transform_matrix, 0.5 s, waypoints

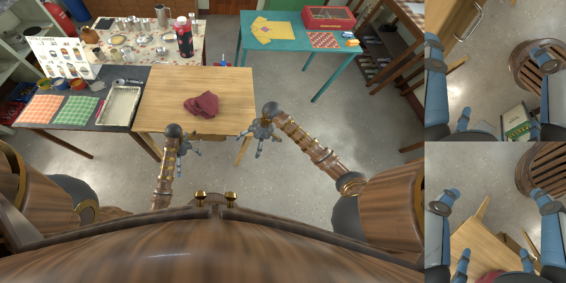R 533 -246 231, 0 0 -100, 0 100 0, 195, tips 0 -110 179, 109 0 179, 0 109 179, -109 0 179. L 455 201 153, 1 1 -100, -2 -100 -1, 195, tips 0 108 179, 141 0 162, 0 -108 179, -145 0 158. Base. Camera 97 1 1077, 44 2 -90, 4 -100 0
right matrix: -1.000 0.000 -0.002 0.533 0.000 1.000 0.002 -0.246 0.002 0.002 -1.000 0.231; gripper: 0.195; thumb: 0.000 -0.110 0.179; index: 0.109 0.000 0.179; middle: 0.000 0.109 0.179; ring: -0.109 0.000 0.179
left matrix: 1.000 -0.018 0.008 0.455 -0.018 -1.000 0.014 0.201 0.008 -0.014 -1.000 0.153; gripper: 0.195; thumb: 0.000 0.108 0.179; index: 0.141 0.000 0.162; middle: 0.000 -0.108 0.179; ring: -0.145 0.000 0.158
base: 0.000 0.000 0.000

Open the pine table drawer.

right matrix: -1.000 0.000 -0.001 0.533 0.000 1.000 0.002 -0.246 0.001 0.002 -1.000 0.231
left matrix: 0.980 -0.161 0.113 0.465 -0.173 -0.979 0.104 0.195 0.094 -0.122 -0.988 0.144; gripper: 0.159; thumb: 0.000 0.092 0.179; index: 0.146 0.000 0.157; middle: 0.000 -0.085 0.179; ring: -0.146 0.000 0.158
